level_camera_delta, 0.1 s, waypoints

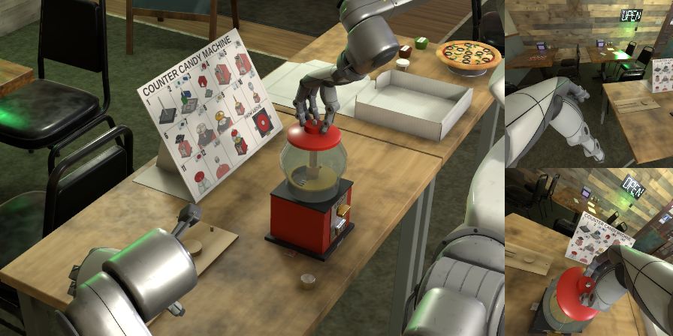R 125 807 1435, -7 100 -5, -68 -1 73, 32, tips 15 27 134, 26 75 135, 7 76 135, -11 71 131. L -154 700 798, 22 84 50, 91 0 -40, 104, tips 9 10 133, 25 -112 135, 6 -113 135, -11 -113 131. Base. Camera 1092, 0 54 84, 100 0 0

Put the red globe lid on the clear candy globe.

R500502500500500500485t499523493i498486496m500491497 L500500500t500500500m500500500 B500501500
